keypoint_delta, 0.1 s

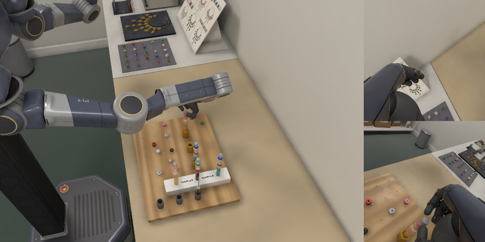R 1 825 777, -14 99 -7, -61 -3 79, 10, tips 17 29 106, 18 65 108, 6 43 74, -10 41 66, -21 39 59. L -157 557 1148, 0 100 0, -97 0 -23, 96, tips 15 12 123, 21 -106 124, 4 -106 125, -13 -107 122, -28 -104 102. Base. Camera 974, -1 74 67, 100 1 0

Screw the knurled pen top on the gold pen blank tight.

R500501500500499499500500499t500500500i500500500m500500499r500500500l500500500 L500500500 B500500500
